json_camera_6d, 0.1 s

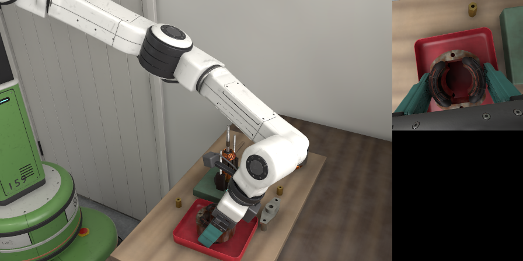R 41 198 855, -39 65 65, 44 -50 75, 83. Camera 677, -3 -84 -54
{"arm": {"position": [0.041, 0.198, 0.855], "rotation": [-0.812, -0.576, 0.092, 0.437, -0.496, 0.750], "gripper": 0.083}}

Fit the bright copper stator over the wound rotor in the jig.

{"arm": {"position": [0.040, 0.174, 0.840], "rotation": [-0.805, -0.584, 0.104, 0.453, -0.492, 0.744], "gripper": 0.094}}
